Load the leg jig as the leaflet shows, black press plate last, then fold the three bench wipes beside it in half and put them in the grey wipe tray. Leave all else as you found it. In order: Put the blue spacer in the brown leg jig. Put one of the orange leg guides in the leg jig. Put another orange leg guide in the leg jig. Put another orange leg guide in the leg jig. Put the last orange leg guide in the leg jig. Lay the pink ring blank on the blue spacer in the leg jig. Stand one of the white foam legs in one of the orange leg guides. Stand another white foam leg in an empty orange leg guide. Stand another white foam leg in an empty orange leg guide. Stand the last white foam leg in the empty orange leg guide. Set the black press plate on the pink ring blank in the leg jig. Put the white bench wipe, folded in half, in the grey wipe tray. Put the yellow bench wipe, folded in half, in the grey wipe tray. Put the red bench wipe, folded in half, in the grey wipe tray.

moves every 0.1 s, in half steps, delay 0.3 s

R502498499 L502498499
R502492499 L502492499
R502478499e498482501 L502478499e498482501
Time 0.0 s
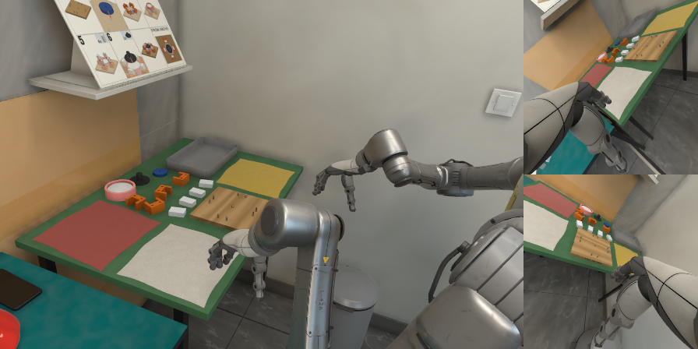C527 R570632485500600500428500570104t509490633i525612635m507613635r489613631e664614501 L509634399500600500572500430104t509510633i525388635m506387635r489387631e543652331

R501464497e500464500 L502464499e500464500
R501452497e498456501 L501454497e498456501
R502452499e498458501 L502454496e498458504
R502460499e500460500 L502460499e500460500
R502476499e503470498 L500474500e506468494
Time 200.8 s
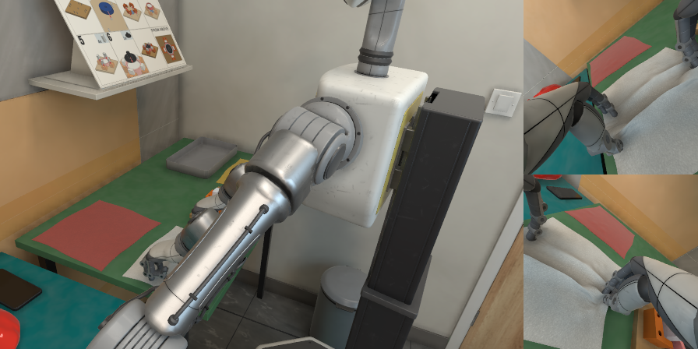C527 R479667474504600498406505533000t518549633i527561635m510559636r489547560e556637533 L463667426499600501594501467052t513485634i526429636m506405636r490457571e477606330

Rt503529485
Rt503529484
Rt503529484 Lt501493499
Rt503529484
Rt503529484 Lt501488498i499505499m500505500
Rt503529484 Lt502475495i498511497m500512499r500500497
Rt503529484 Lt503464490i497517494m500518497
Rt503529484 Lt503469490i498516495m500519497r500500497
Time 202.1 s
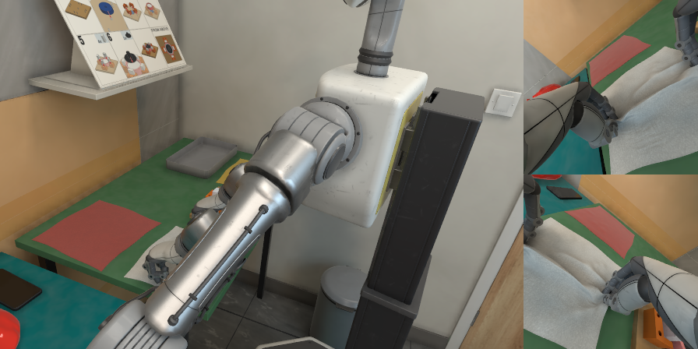C527 R479667474504600498406505533000t518549633i527561635m510559636r489547560e556637533 L463667426499600501594501467007t518456629i524442633m506425632r490457567e478606330

Rt503529484 Lt502477490i495519493m500505499r500499497
Rt503529484 Lt502476489i493519493m500505499
Rt503529484 Lt502475489m500505499r499499499
Rt503529484 Lt503474488i494521491m500505499r499498499
Rt503529485 Lt503472488m500505499
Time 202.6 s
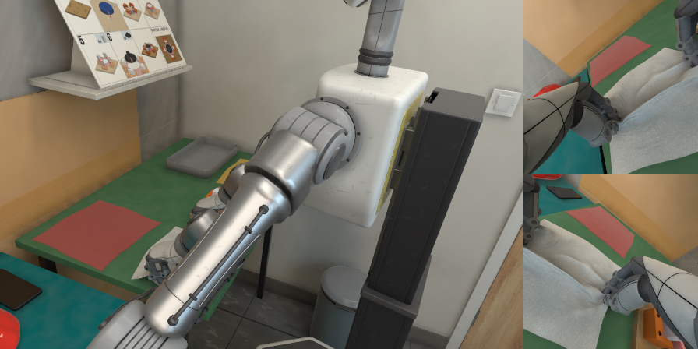C527 R479667474504600498406505533000t518549633i527561635m510559636r489547560e556637533 L463667426499600501594501467001t518456631i528445635m506433631r490455562e478606330

Rt503529484 L501498502t503471487
Rt503529484 L503496501t503471487m500505498
Rt503529484 L499496498497500499500t503473487i492519491
Rt503529484 L499494498t501485494i495508497m500501500r500501503
Rt503529484 L497492499t500497499i497500498m500502502r500501506
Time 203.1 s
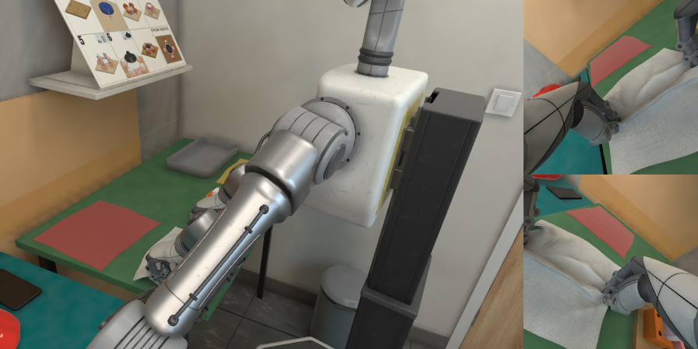C527 R479667474504600498406505533000t518549633i527561635m509559636r489547560e556637533 L463667426500600501594501467000t518456632i528445636m507436632r489453560e477606330

Rt503529484 L494492502t498510502i498495498m500497504r501503509
Rt503529484 L492492503t497516503i499486499m500493503r501502508
Rt503529484 L491494504t496521502i499481499m500489501
Rt503529484 L493496504i500483500m500489500r500500502
Rt503529484 L497498502t498510499i500488500m500490499
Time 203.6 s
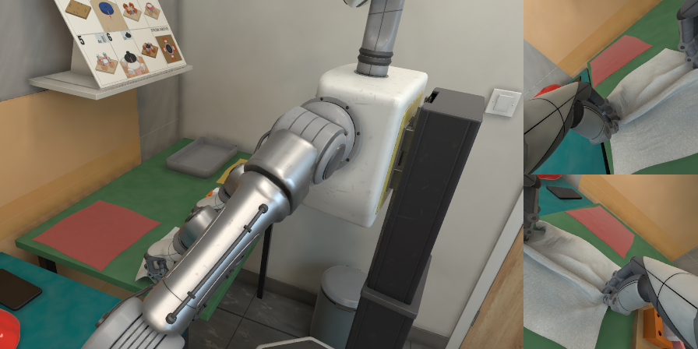C527 R479667474504600498406505533000t518549633i527561635m509559636r489547560e556637533 L462666426500600500594500467002t517457632i526442635m507435634r489455566e476605330

Rt503529484 Li500494501m500494500
Rt503529484
Rt503529484
Rt503529484
Rt503529484
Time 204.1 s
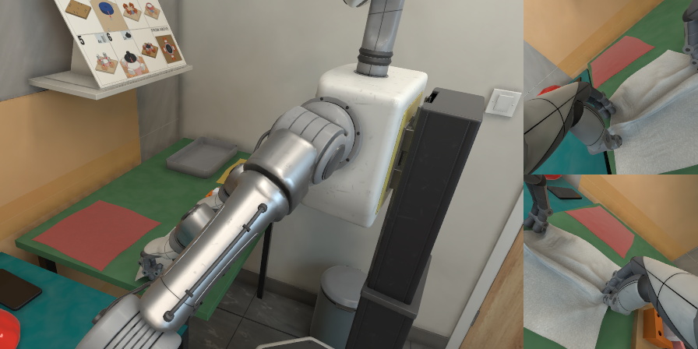C527 R479667474504600498406505533000t518549633i527561635m509559636r489547560e556637533 L460665426500600500594500467043t514479634i525419635m507420635r489456571e475604330

Rt503529484 L502498503
Rt503529484 L502500511
Rt503529484 L503504515
Rt503529484 L502510513
Rt503529484 L501512509
Rt503529484 L502512503
Rt503529484 L503512501i501500500m500499500
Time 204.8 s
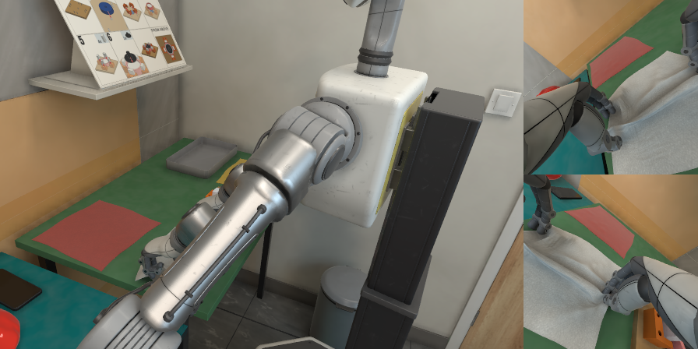C527 R479667474504600498406505533000t518549633i527561635m509559636r489547560e556637533 L460665428500600500594500467045t514480634i525418636m507419635r489456571e475606332

Rt503529485 L503510501499500498500
Rt503529485 L503508501
Rt503529484 L503506501t500499501
Rt503529484 L504504499i502499501m500498501
Rt503529484
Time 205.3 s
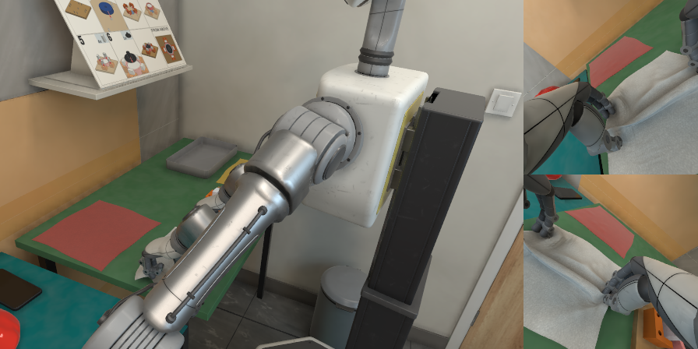C527 R480667474504600498406505533000t518549633i527561635m509559636r489547560e556637533 L460667429499600500594501467044t514480634i525420635m507420635r489456571e476607333

Rt503529484 Li502499500m500498501
Rt503529484
Rt503529484 Li502498500
Rt503529484
Rt503529484 Li500499500
Rt503529484 Lt501496499i499502500m500502500
Rt503529484 Lt501494500i499505500m500505500
Rt503529484
Rt503529484 Li499505500m500505500
Rt503529484 Lt501494500i500506500m500505500
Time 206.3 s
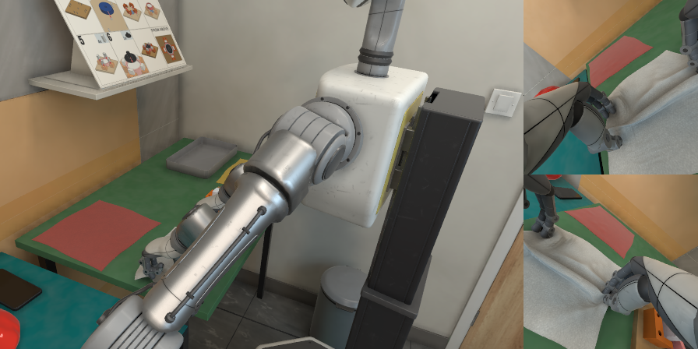C527 R480667474504600498406505533000t518549633i527561635m509559636r489547560e556637533 L460667429500600500594500467043t514478634i526419635m506419635r489456571e475607333

Rt503529484 Lt501493500i500506500m500506500
Rt503529484 Lm500506500
Rt503529484 Lt501492499i500502499m500506499
Rt503529484 Lt501497499m500506499
Rt503529484 Lm500506500
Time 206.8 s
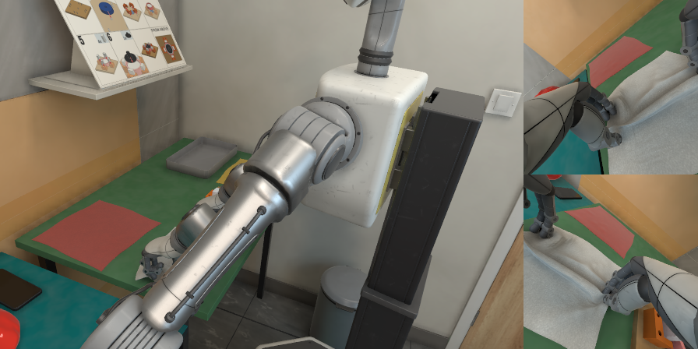C527 R480667474504600498406505533000t518549633i527561635m509559636r489547560e556637533 L460667429500600500594500467035t514475635i526422636m506425636r489456571e475607333

Rt503529485
Rt503529484 Li499500500m500505500
Rt503529484 Lm500505500
Rt503529484 Lt501495499i500501500m500502499
Rt503529484 Lt502481495i499508498m500508496r500500498
Rt503529484 Lt503469490i499514497m500513494r500500497
Rt503529484 Lt504466487i498517496m499515493r500500497
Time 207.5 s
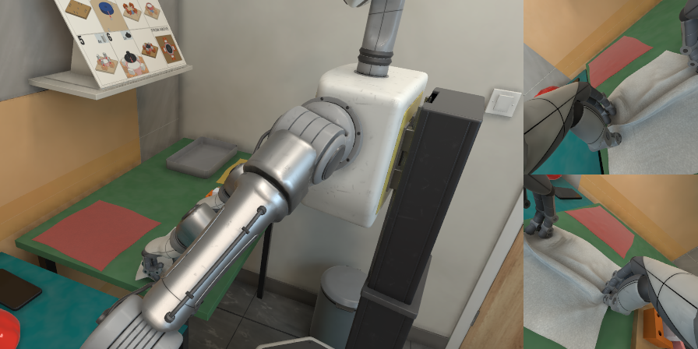C527 R479667474504600498406505533000t518549633i527561635m509559636r489547560e556637533 L460667429500600500594500467029t515474635i525423635m506433636r489456571e475607333

Rt503529484 Lt501479491i499515496r500500497
Rt503529484 Lt500486494i499510497m499510496r500500497
Rt503529484 Lt500486494m500511496r500500497
Rt503529484 Lt500486493i499510497m500512495r500500497
Rt503529484 Lt500485493i499511497m500513495r500499497
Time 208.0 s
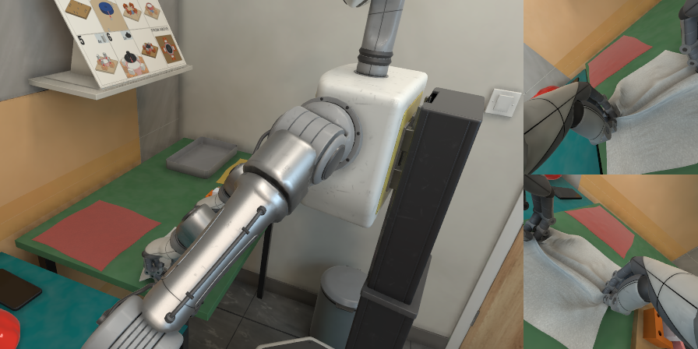C527 R479667474504600498406505533000t518549633i527561635m509559636r489547560e556637533 L460667429500600500594500467000t519449628i525435633m506442632r489456567e476607333

Rt503529484 Lt501484492i498512496r500499497
Rt503529484 Lt501483492i498512496m499513494r500499497
Rt503529484 Lt501482492i498513496m498514494
R500500500t503529484 L503500501t501482491m499514493r500499499
R498496501t503529484 L501498502t501481491i498514495m499514493r499498499
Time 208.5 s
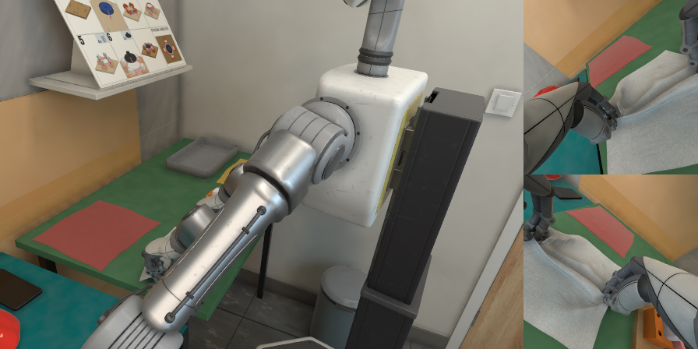C527 R479667474504600498406505533000t518549633i527561635m509559636r489547560e556637533 L460667429500600500594500467000t519449629i525436634m507444633r489455562e476607333

R495490503501500502500t503529484 L498492501t501480490m498515492
R493482504t503529484 L497484502t501480490
R493476504501500504500t503529484 L497478502t501480490i498515494
R492476505t503529484 L497476502t501480490
R493476507502500503500t503529484 L495476503t501480490
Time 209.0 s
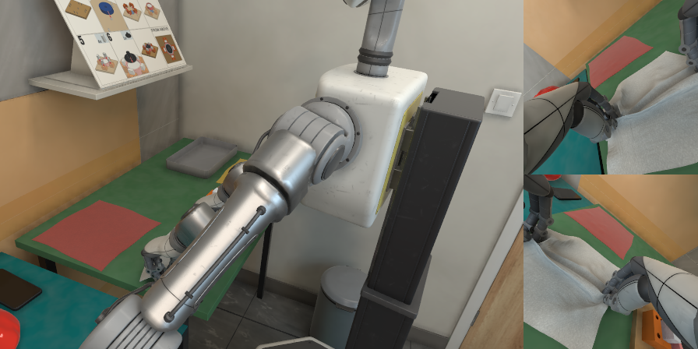C527 R478665474504600498406504533000t518549633i527561635m509559636r489547560e555637533 L459666429500600500594500467000t519449630i525436634m505445634r489453560e475607333

R492476505t503529484 L495476503t501480490
R491478504502500503500t503529484 L495478503500502500500t502480490
R495484503t503529484 L497484502t502480490m500515492
R499490503t503529484 L500490500500500500500t502480489
Rt503529484 Lt502480489i497516494
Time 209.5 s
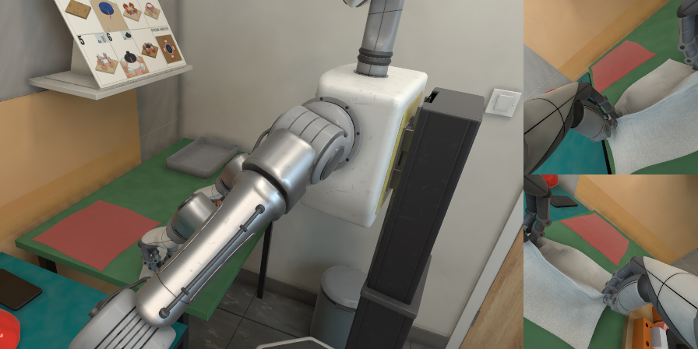C527 R475659476501600499406501533000t518549633i527561635m509559636r489547560e552636533 L458660430500600500594500467000t519448630i525436635m505446634r488453560e473605333

Rt503529484 L503498501t502479489
Rt503529484 Lt502479489
Rt503529484 Lt502479489m499515491
Rt503529484 Lt502478489i498516494
Rt503529484 Lt502478489
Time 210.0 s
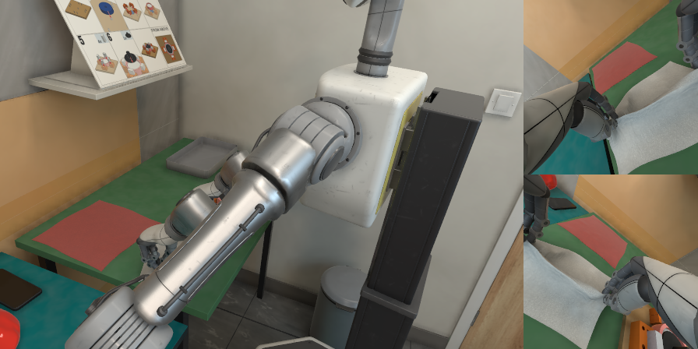C527 R475658476500600500406500533000t518549633i527561635m509559636r489547560e551635533 L457659430500600500594499466000t519449630i525436635m506446634r488453560e472604333

Rt503529484 Lt502478489m498516491
Rt503529484 Lt502478488i497517493
Rt503529484 Lt502477488m498517490
Rt503529484 Lt502477488i496517493
Rt503529484 Lt502477488m498518490
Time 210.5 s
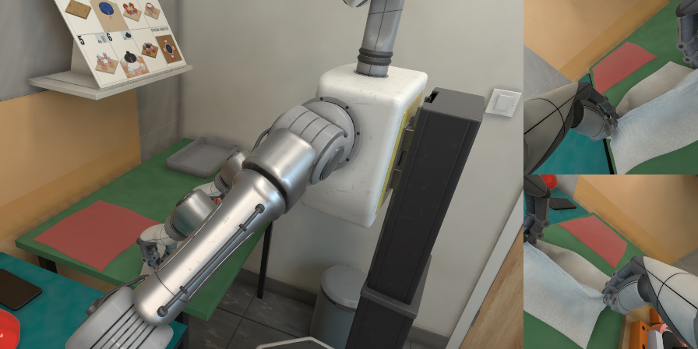C527 R475658476500600500406500533000t518549633i527561635m509559636r489547560e551635533 L457659430500600500594499466000t519449631i526436635m507445635r488453560e472604333

Rt503529484 Lt502477488
Rt503529484 Lt502477488
Rt503529484 Lt502477488i496518493
Rt503529484 Lt502476487
Rt503529484 Lt502476487m498519488
Rt503529484 Lt502475487i497519492
